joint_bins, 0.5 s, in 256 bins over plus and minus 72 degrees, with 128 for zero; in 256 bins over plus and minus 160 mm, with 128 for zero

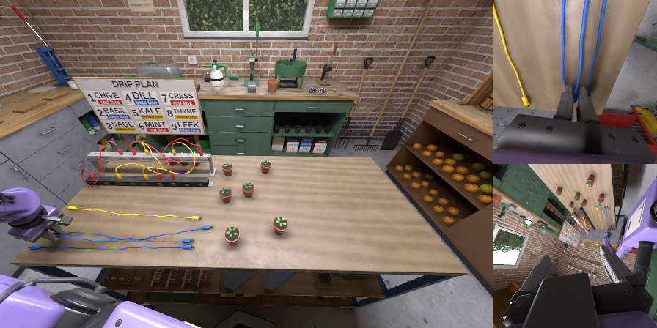R joints 152 83 94 89 98 131 -97, 311 -365 561, 37 78 -51, -89 14 -44, 94. L joints 5 131 112 97 -41 -37 70, 209 736 39, 0 26 -96, -99 -10 -2, 14. Torso joints 707. Base. Head 15 42. Camera 131 23 610, 72 19 -67, 26 -97 0

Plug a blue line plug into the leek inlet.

128 128 128 128 128 128 128 255 150 132 131 113 149 117 125 1 128 128 128 128 128 128
